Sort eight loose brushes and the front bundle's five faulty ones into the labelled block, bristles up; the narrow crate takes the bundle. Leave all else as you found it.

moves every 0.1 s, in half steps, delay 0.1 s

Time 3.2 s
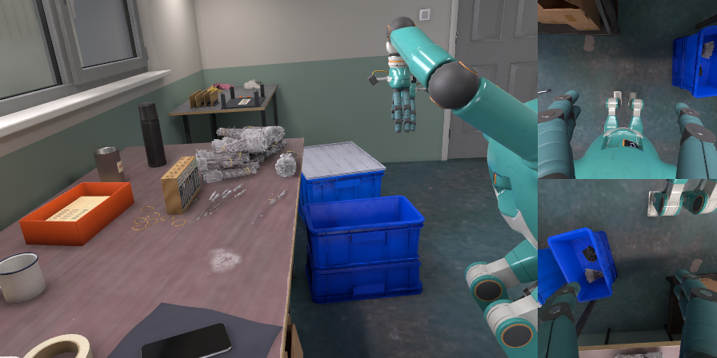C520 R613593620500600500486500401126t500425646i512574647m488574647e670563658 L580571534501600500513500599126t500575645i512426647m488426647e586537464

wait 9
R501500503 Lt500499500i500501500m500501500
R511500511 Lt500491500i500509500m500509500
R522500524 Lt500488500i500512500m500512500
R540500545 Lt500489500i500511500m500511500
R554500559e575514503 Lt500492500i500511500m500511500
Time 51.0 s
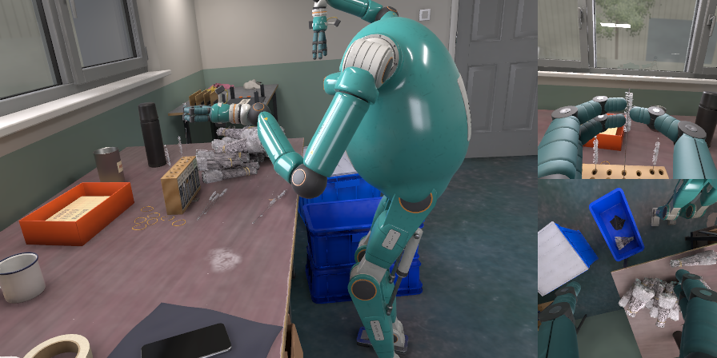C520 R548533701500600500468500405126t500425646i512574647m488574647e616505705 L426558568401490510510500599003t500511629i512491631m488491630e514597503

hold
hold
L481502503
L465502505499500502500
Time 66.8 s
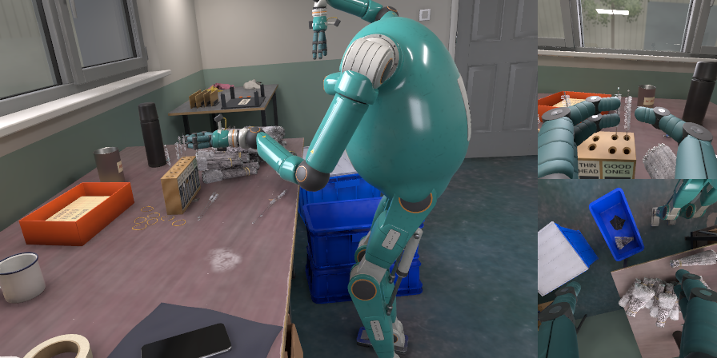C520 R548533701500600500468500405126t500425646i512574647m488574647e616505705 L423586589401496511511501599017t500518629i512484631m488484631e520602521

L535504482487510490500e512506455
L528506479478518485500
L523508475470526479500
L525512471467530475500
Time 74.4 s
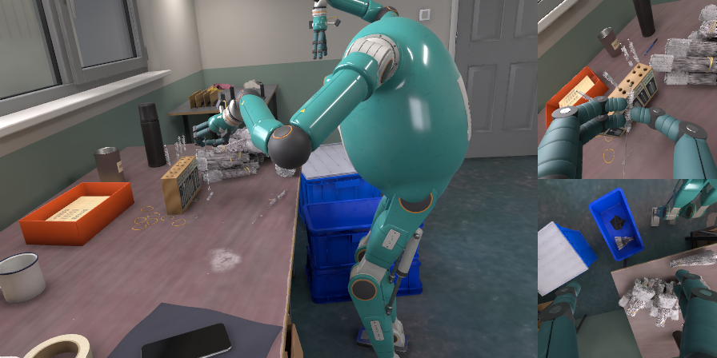C520 R548533701500600500468500405126t500425646i512574647m488574647e616505705 L438580560426551544566543562003t500512629i512492630m488491630e504566465

L486440497545466527500
L484444496545466527500
L484448498545466527500
L481454499544466529500e537582574
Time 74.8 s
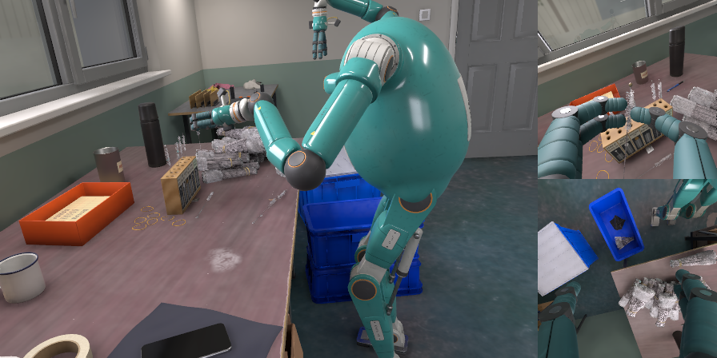C520 R548533701500600500468500405126t500425646i512574647m488574647e616505705 L434566560409521535540528587003t500512629i512492630m488491630e512584475

L479460498542466528500
L476468501538470524500
L473480502533476520500
L472492504524482516500
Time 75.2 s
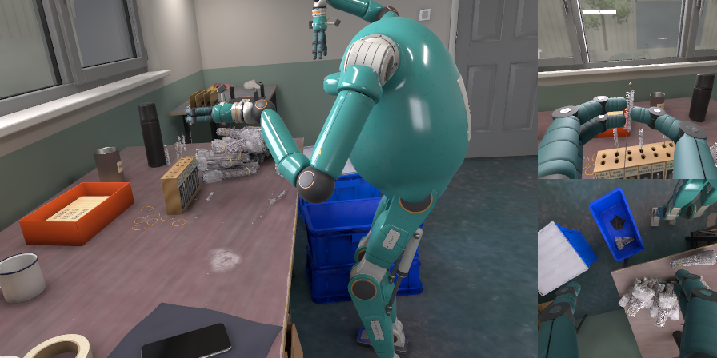C520 R548533701500600500468500405126t500425646i512574647m488574647e616505705 L429559559401496517516506598003t500512629i512492630m488491630e518597492

L472500504515488511500
L481500503507494505500
hold
hold
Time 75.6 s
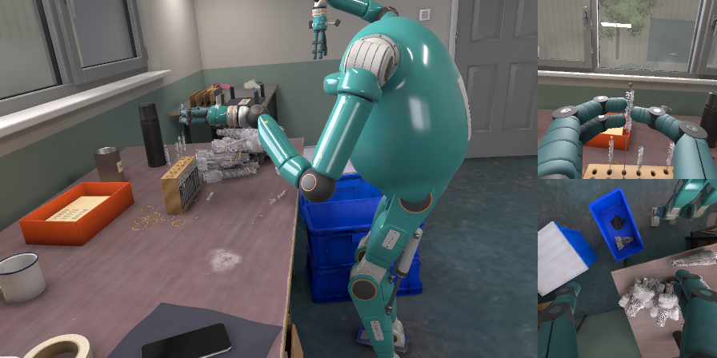C520 R548533701500600500468500405126t500425646i512574647m488574647e616505705 L425558560401490511511500599003t500512629i512492630m488491630e519599499

Lt500493496i500504499m500503499
hold
L500502500
hold
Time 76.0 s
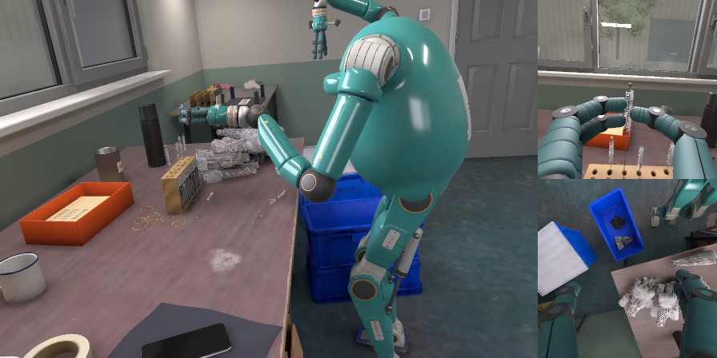C520 R548533701500600500468500405126t500425646i512574647m488574647e616505705 L425559560401490511511500599003t500512629i512491631m488491630e519599499

hold
L481500503e488494504
L465500507502500501500e477488508
L463502506e479490509
L474508505e488496508
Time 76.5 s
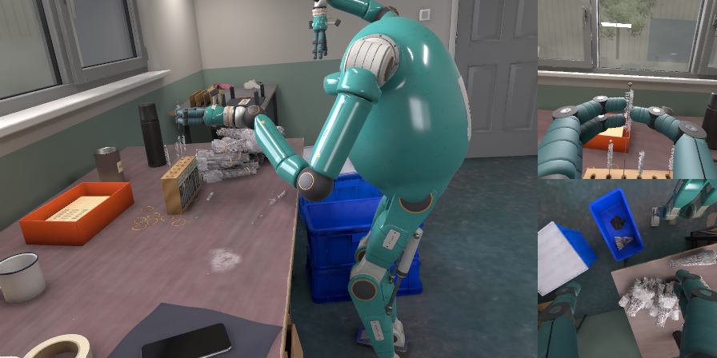C520 R548533701500600500468500405126t500425646i512574647m488574647e616505705 L420559560401490510511500599003t500512629i512491631m488491630e516598500

L486512503e496500505
L495510502e501502503
L497514501e506502500
L498516499e508504501
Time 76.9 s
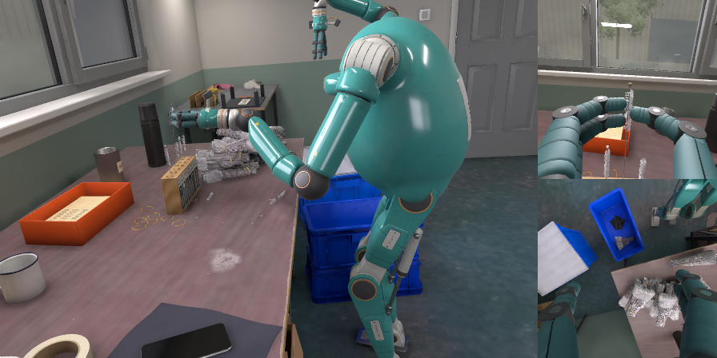C520 R548533701500600500468500405126t500425646i512574647m488574647e616505705 L417561561401490510511499599003t500512629i512491631m488491630e516598501

L500508500e504502500
L500504500
hold
hold
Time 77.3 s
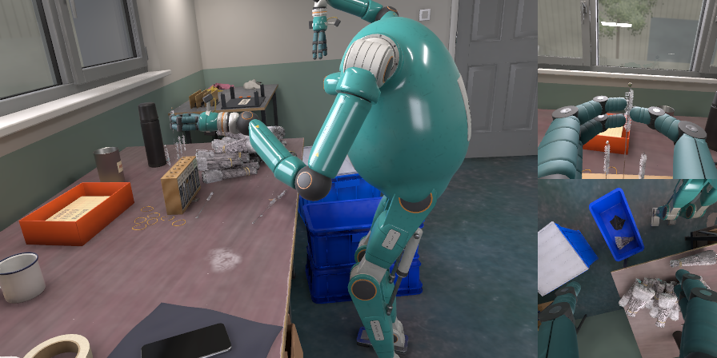C520 R548533701500600500468500405126t500425646i512574647m488574647e616505705 L417563561401490510511499599003t500512629i512491631m488491630e516598501

L498516499
L496532500499498497500
L493542501
L493544501499500497500
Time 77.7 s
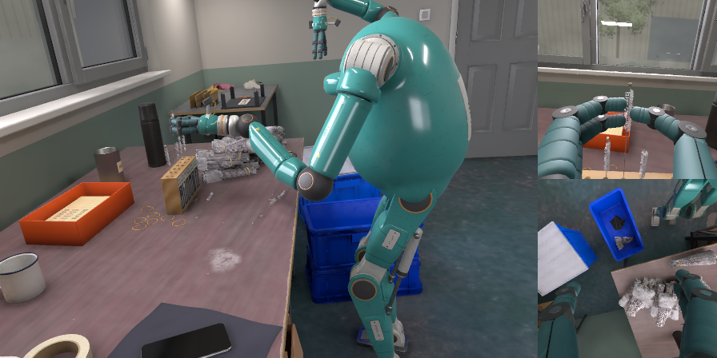C520 R548533701500600500468500405126t500425646i512574647m488574647e616505705 L417567561401491510510500600003t500512629i512491631m488491630e518600502

L494548500500500496500
L493546501500500496500e527516518
L493548501500500496500e535520530
L496550500500500496500e535518530
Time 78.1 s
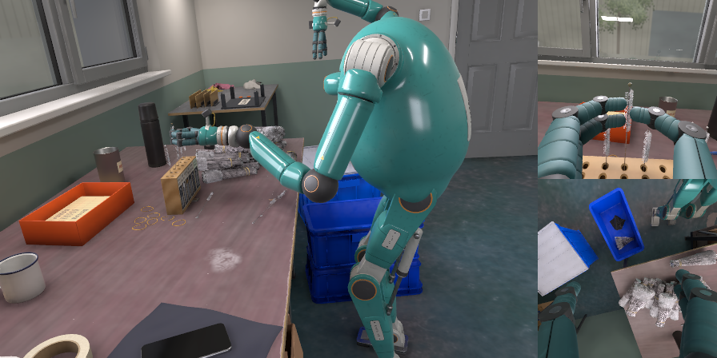C520 R548533701500600500468500405126t500425646i512574647m488574647e616505705 L415577561401493510510500600003t500512629i512491631m488491630e524603506

L496546500e528514522
L497544501499500497500e526512521
L497532501e523510523
L500520500501500498500t500495496i500503498m500503499e518506518
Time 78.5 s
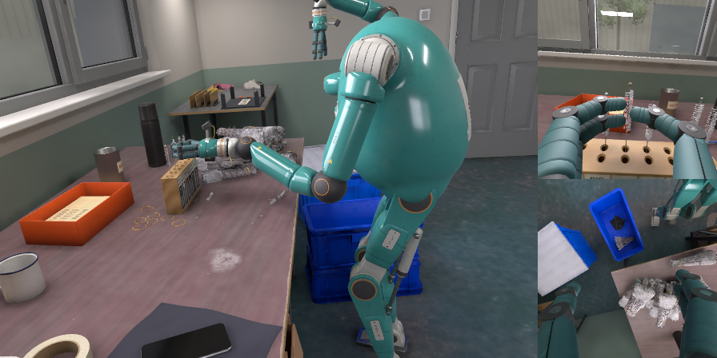C520 R548533701500600500468500405126t500425646i512574647m488574647e616505705 L414587561401496510510500600003t500512629i512491631m488491630e529605511

Lt500498499i500501500m500501500e511504509
L503504499t500501500i500499500m500499500
Lt500502500i500498500m500498500
Lt500504500i500496500m500496500
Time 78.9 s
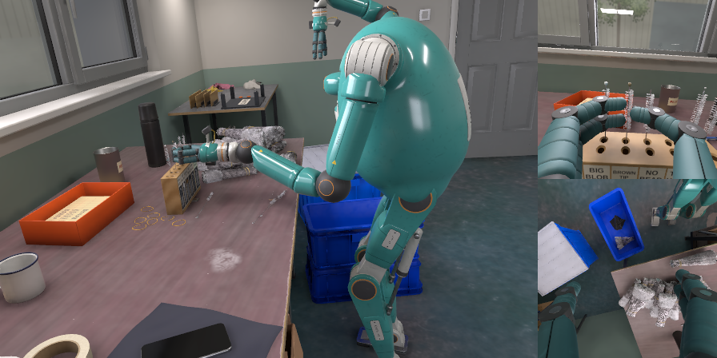C520 R548533701500600500468500405126t500425646i512574647m488574647e616505705 L414589561401496510510500600004t500512629i512491631m488490631e531606512

Lt500505500i500493500m500493500
hold
hold
L519496497
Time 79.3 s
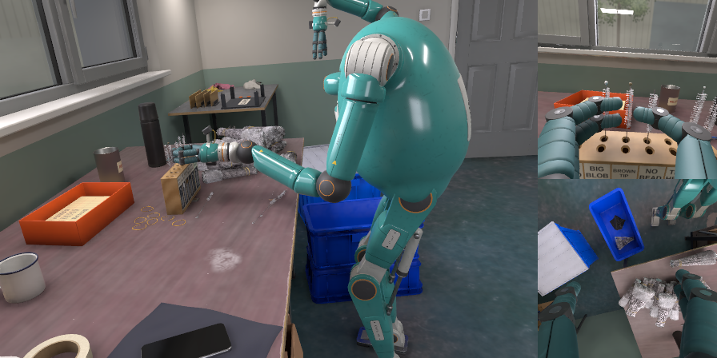C520 R548533701500600500468500405126t500425646i512574647m488574647e616505705 L415589561401496510510500600015t500517629i512484631m488484631e531606512

L538494496
L549498496498502499500t500500501
L548500498493506497500t500501501
L539504501485512489500
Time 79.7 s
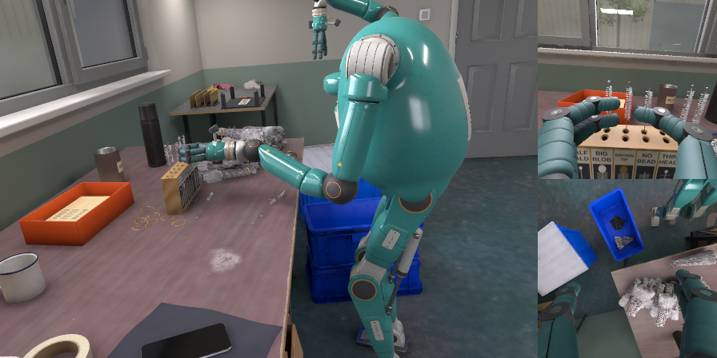C520 R548533701500600500468500405126t500425646i512574647m488574647e616505705 L423588561401497511511501599017t500518629i512483631m488483631e538607508

L530506501475518483500
L528510505468524478500e452466402
L529516508464528477500
L529520508462530476500
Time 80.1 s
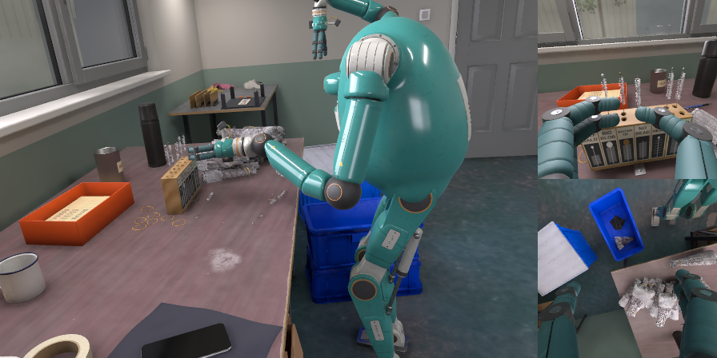C520 R548533701500600500468500405126t500425646i512574647m488574647e616505705 L430590562404514524527517595017t500518630i512483631m488483631e530601490

L528524510461530473500
L526530511461530473500
L521536511461530473500
L515536511461532473500
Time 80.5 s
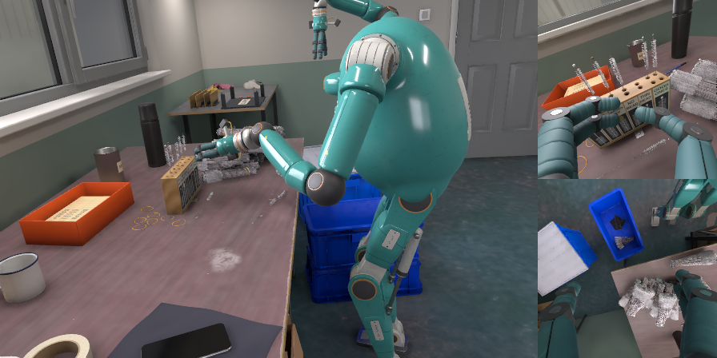C520 R548533701500600500468500405126t500425646i512574647m488574647e616505705 L436597564416540537551535578017t500518630i512483631m488483631e517589478

L510530508458532470500e419422477
L506530507457532469500
L506532507457534469500
L505536509457534469500
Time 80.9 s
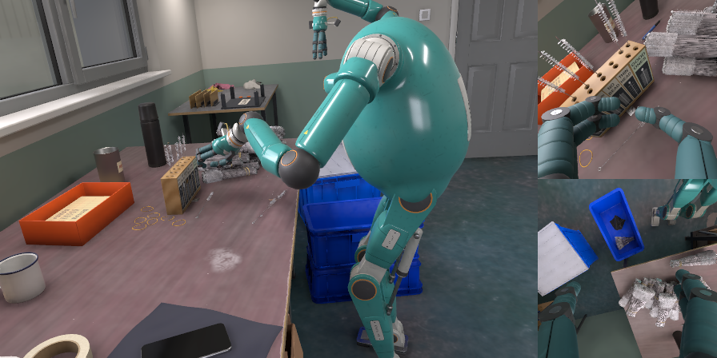C520 R548533701500600500468500405126t500425646i512574647m488574647e616505705 L439605566437568537575542551017t500518630i512483631m488483631e501574476

L504538510457534469500
L504542512457534469500
L504542512457534469500
L502540510459532472500
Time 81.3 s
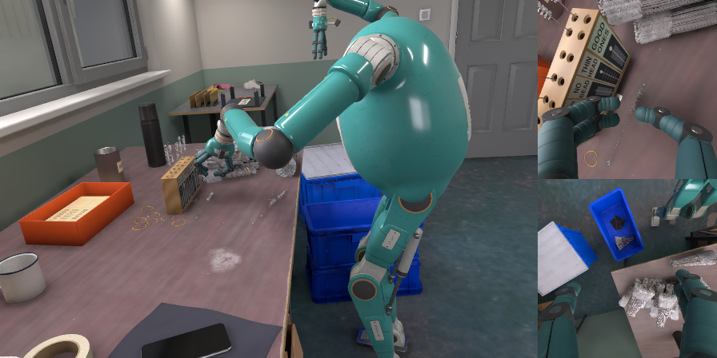C520 R548533701500600500468500405126t500425646i512574647m488574647e616505705 L440614567464590524593533516017t500518630i512483631m488483631e489566487

L502536510465528475500
L503530508472522480500
L502520505479516487500
L501514503486510492500
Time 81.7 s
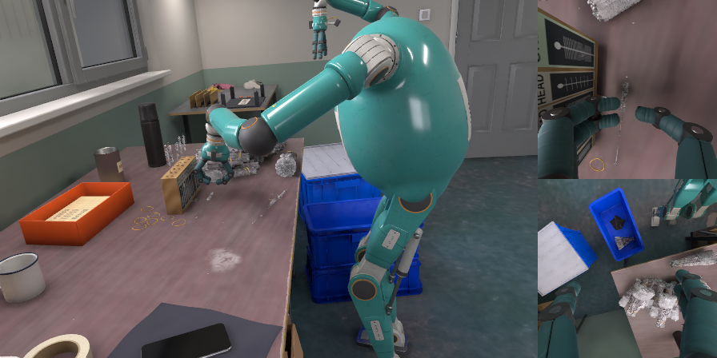C520 R548533701500600500468500405126t500425646i512574647m488574647e616505705 L441622568483598506598517491017t500518630i512483631m488483631e483563498

L500508500493506495500
L500502500
hold
hold
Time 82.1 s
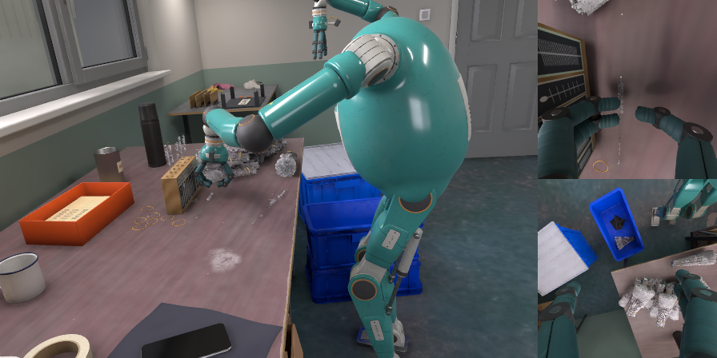C520 R548533701500600500468500405126t500425646i512574647m488574647e616505705 L441623568486599502598514487017t500518630i512483631m488483631e482563500

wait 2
L495514502498498504500t500499500
L490526502500498506500
L488534504501500509500
L488532502502500510500
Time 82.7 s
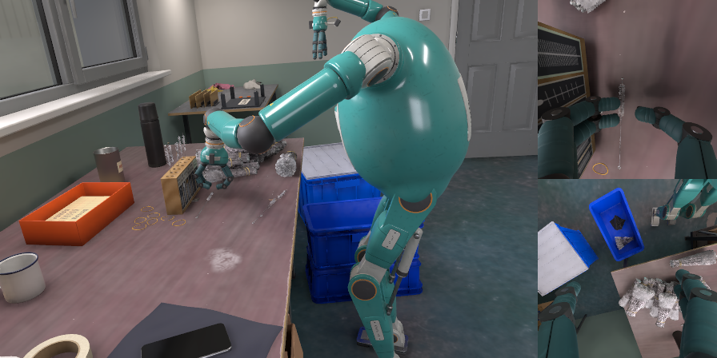C520 R548533701500600500468500405126t500425646i512574647m488574647e616505705 L440626569483599502598517488017t500518630i512483631m488483631e483565501

L493526501
L497518501
L499512502499500502500
L500512500
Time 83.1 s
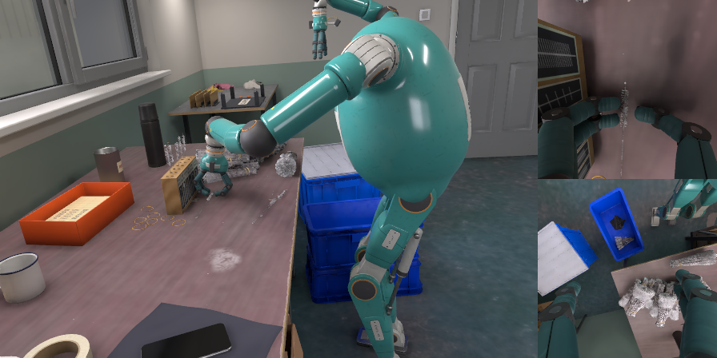C520 R548533701500600500468500405126t500425646i512574647m488574647e616505705 L438631569480598503597520488017t500517630i512483631m488483631e484567502

hold
hold
L501506498500500496500
L503506499499502491500t500501501
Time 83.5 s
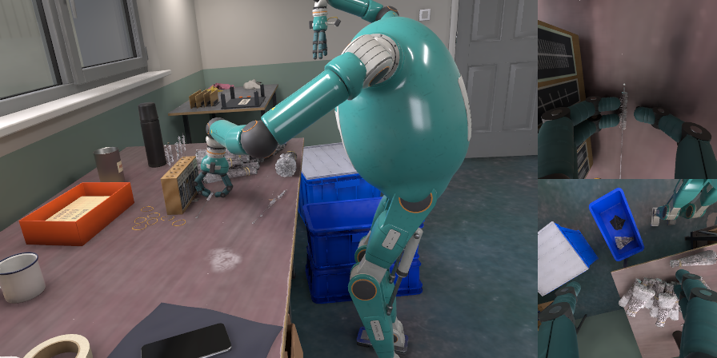C520 R548533701500600500468500405126t500425646i512574647m488574647e616505705 L439632569480598503597520488016t500517629i512483631m488483631e484567502

L507506499498504488500t500502501
L510506498498506490500
L508504497499504493500
Lt500504502
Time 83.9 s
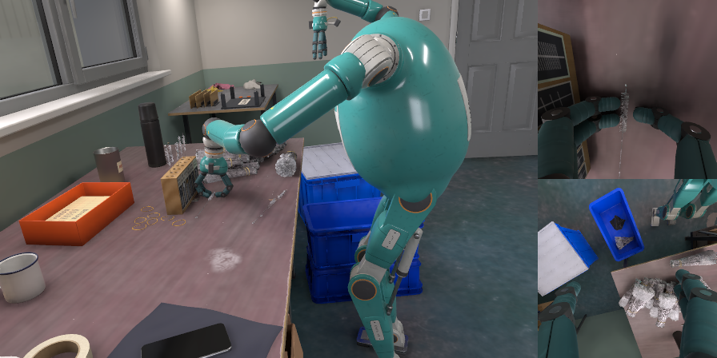C520 R548533701500600500468500405126t500425646i512574647m488574647e616505705 L440633569487599502598513485015t500516628i512483631m488483631e484567503

hold
L501504498t500499502i500505500m500504500
Lt500497502i500506500m500505500
Lt500497501m500505500
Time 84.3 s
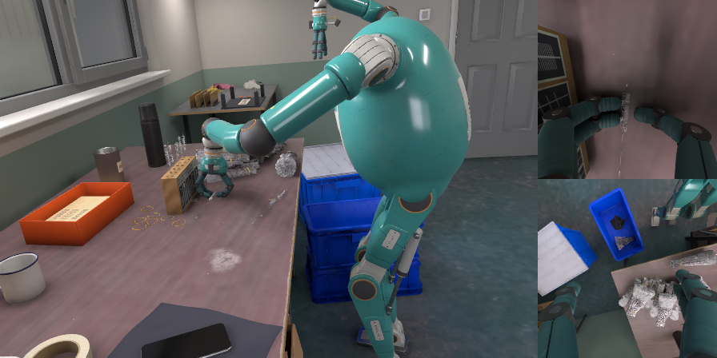C520 R548533701500600500468500405126t500425646i512574647m488574647e616505705 L440633569488599502598512485011t500515629i512486631m488486631e484567503

Lt500497501i500506499m500505500
Lt500497501i500506500m500505500
Lt500502501m500502500
Lt500500499i500501499m500501499
Lt500498498i500503497m500503498
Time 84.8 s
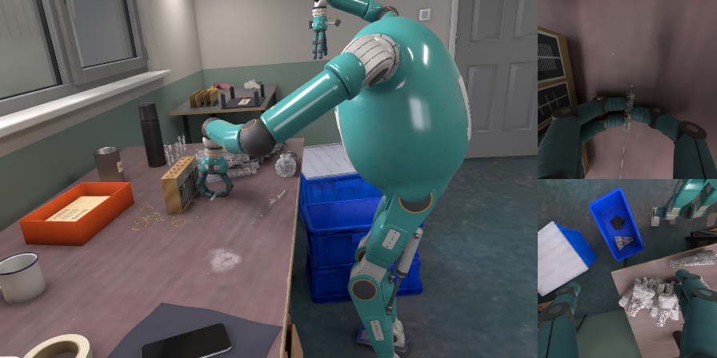C520 R548533701500600500468500405126t500425646i512574647m488574647e616505705 L440632569488599502598512485005t500513629i512491632m488490631e484567503

Lt500495497i500504496m500504497
hold
Lt500495498i500505498m500505498
hold
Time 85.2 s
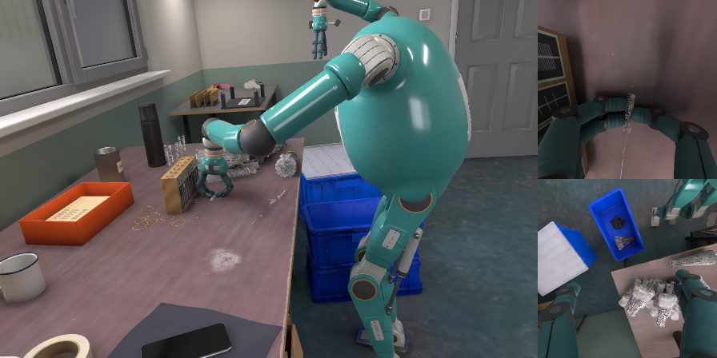C520 R548533701500600500468500405126t500425646i512574647m488574647e616505705 L440633569488599502598512485004t500513628i512492630m488491630e484567503

hold
L501482498
L501460498
L497444501507496505500t500494497
L498440504513490510500e498480469
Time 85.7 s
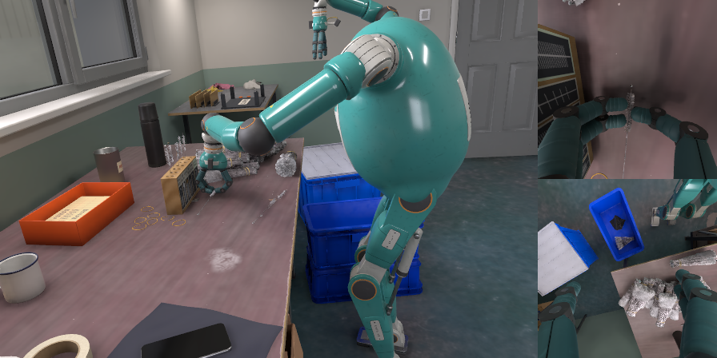C520 R548533701500600500468500405126t500425646i512574647m488574647e616505705 L440626569487599504598514486003t500513629i512492630m488492630e483564501

L498434506524482516500e504486454
L498428510535476521500e515496443
L498426510539472525500e522504442
L495418511542468528500
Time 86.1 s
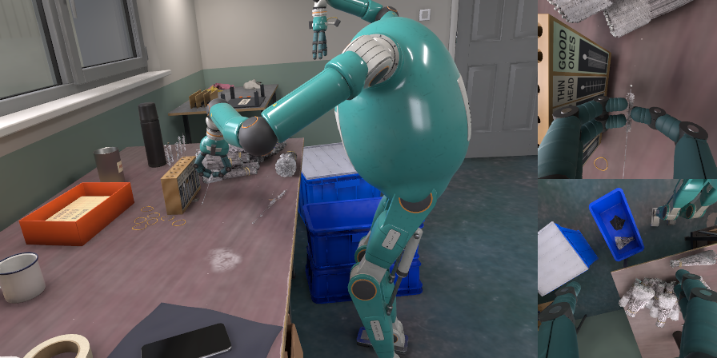C520 R548533701500600500468500405126t500425646i512574647m488574647e616505705 L439610571469593522595530507003t500513629i512492630m488492630e485563490

L497420512544468529500
L497420512544468529500
L495420513542468528500
L497422514542470528500
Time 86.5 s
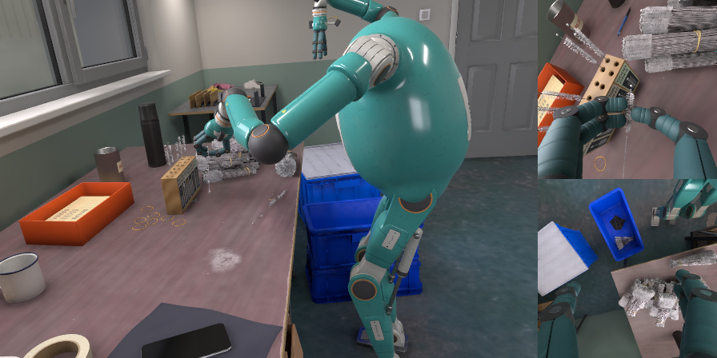C520 R548533701500600500468500405126t500425646i512574647m488574647e616505705 L437592574443573538581542541003t500513629i512492630m488492630e491567483

L497428514542470528500
L496432516544468529500
L496436516544468529500e529556529
L496440516544468529500e531556541
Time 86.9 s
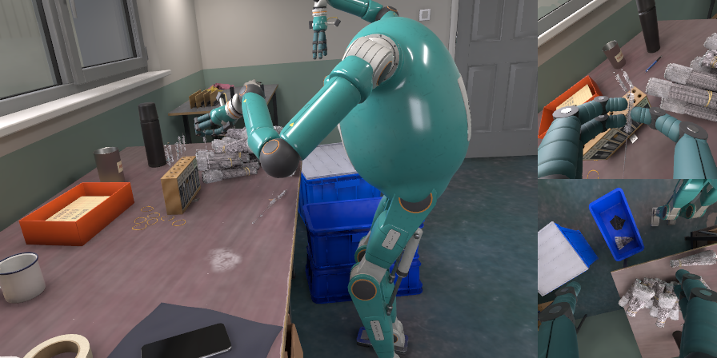C520 R548533701500600500468500405126t500425646i512574647m488574647e616505705 L436576578421545541559539571003t500513629i512492630m488492630e497578486

L493444517544468529500e532560554
L492446518543468531500e535560568
L492454518542468530500e536556575
L490458520542468530500e534546579
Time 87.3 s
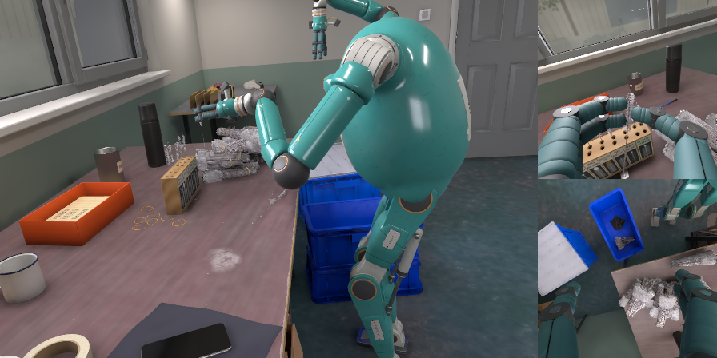C520 R548533701500600500468500405126t500425646i512574647m488574647e616505705 L434563581405513530532522592003t500513629i512492630m488492630e504590500

L484472517537472526500e529534572
L479480513530476521500e520522562
L475490509522482515500e510510545
L474498506515488511500t500493496m500503499
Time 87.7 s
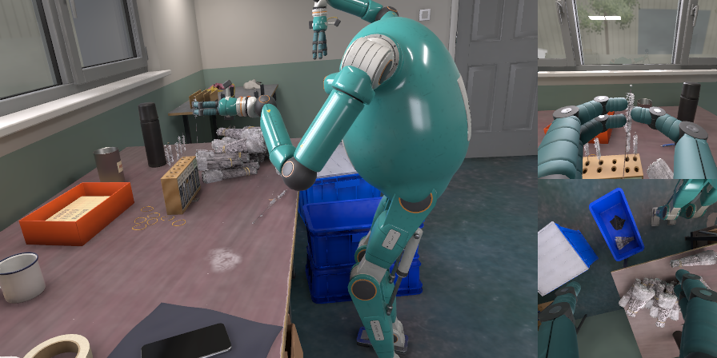C520 R548533701500600500468500405126t500425646i512574647m488574647e616505705 L430558584401493513513503599003t500513629i512492630m488492630e508595513

L483502504
L496502500503498503500
hold
L500500500
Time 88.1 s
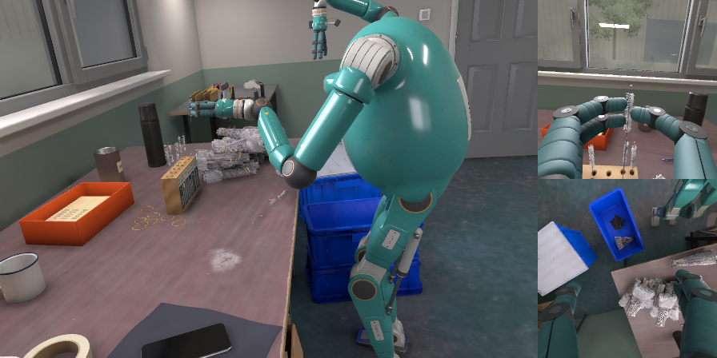C520 R548533701500600500468500405126t500425646i512574647m488574647e616505705 L428558584401489510510500600003t500512629i512492631m488491630e509596515

hold
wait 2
L492504499501502498500
L486508498
L487510499501500498500
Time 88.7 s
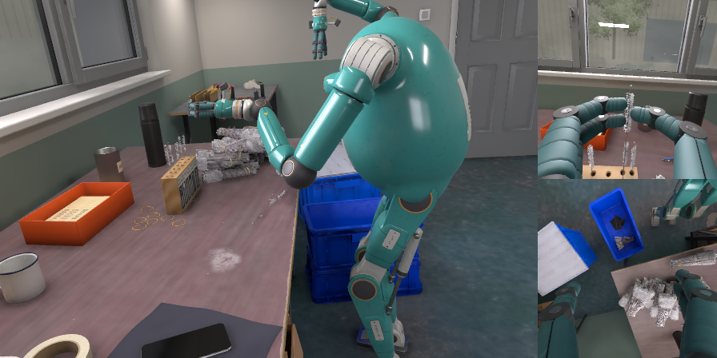C520 R548533701500600500468500405126t500425646i512574647m488574647e616505705 L426559584401490511511499599003t500512629i512492631m488491630e508595515

L496510500
L499510502
L500512500
L498512499
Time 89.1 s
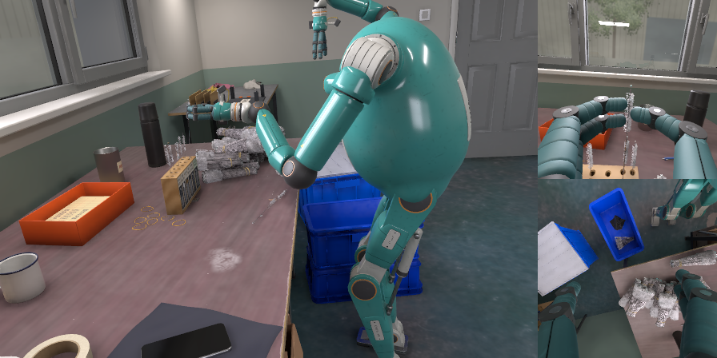C520 R548533701500600500468500405126t500425646i512574647m488574647e616505705 L425561584401490510510499599003t500512629i512492631m488491630e509596515

L498512499
hold
hold
hold
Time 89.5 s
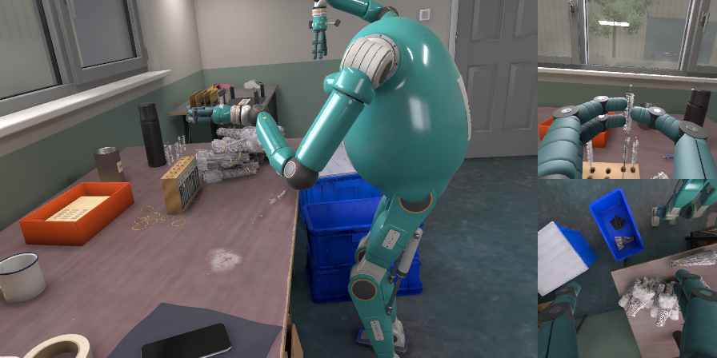C520 R548533701500600500468500405126t500425646i512574647m488574647e616505705 L425563584401490510511499599003t500512629i512492631m488491630e510596515

hold
L497516501501500498500
L495532502e505502493
L493542501499500497500
L492544499500500496500
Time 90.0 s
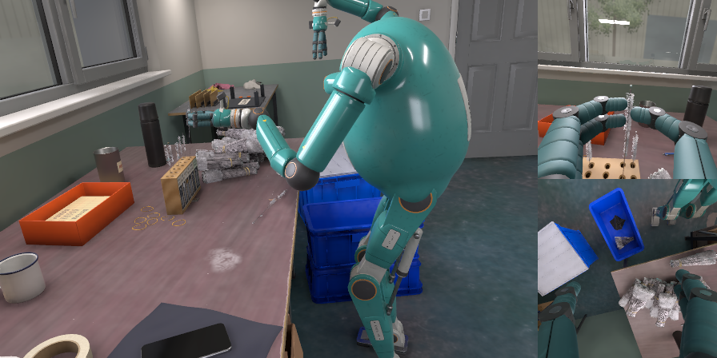C520 R548533701500600500468500405126t500425646i512574647m488574647e616505705 L424568584401491510510499599003t500512629i512492631m488491630e511597514

L494546500500500496500e522514505
L493546501500500496500e530518510
L493548501e528516510
L496548500499500497500e528514510
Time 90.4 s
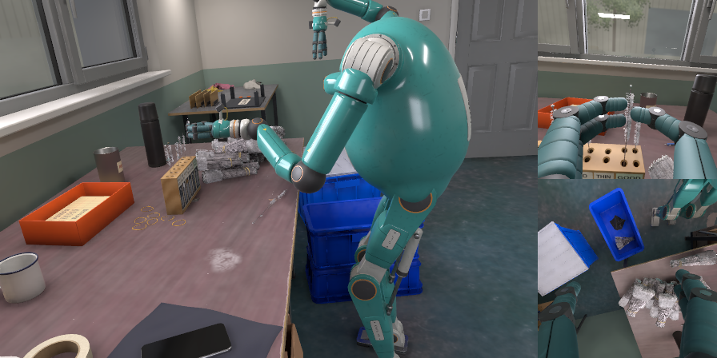C520 R548533701500600500468500405126t500425646i512574647m488574647e616505705 L423579584401494510510499599003t500512629i512492631m488491630e516600516

L496548500500500496500e531516513
L497542501500500496500e524512510
L497532501
L500522500t500495496i500504499m500503499
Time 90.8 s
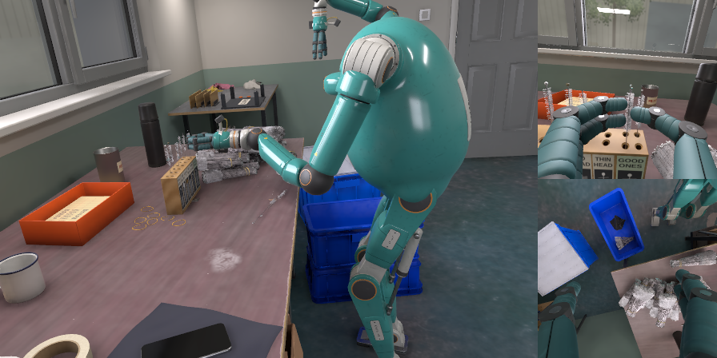C520 R548533701500600500468500405126t500425646i512574647m488574647e616505705 L422588585401497510510499599003t500512629i512492631m488491631e521602518

Lt500498499i500501500m500501500
L504504500t500501500i500499500m500499500
Lt500502500i500498500m500498500
Lt500504499i500496499m500496499
